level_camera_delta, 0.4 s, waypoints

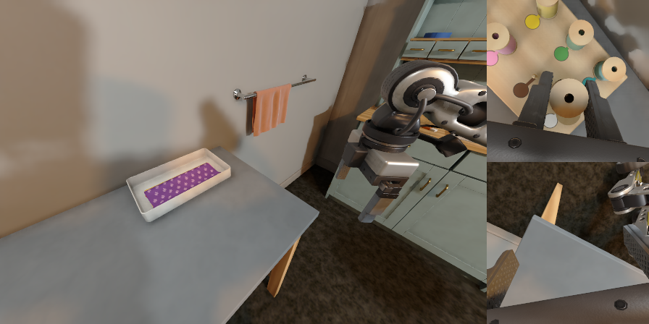R 233 259 238, 0 100 0, -9 0 -100, 108. L -632 307 79, -47 88 8, 15 -1 99, 31. Base. Camera 422, 0 60 80, 100 0 0

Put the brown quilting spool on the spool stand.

R500500500 L482520463499482500496 B500500500
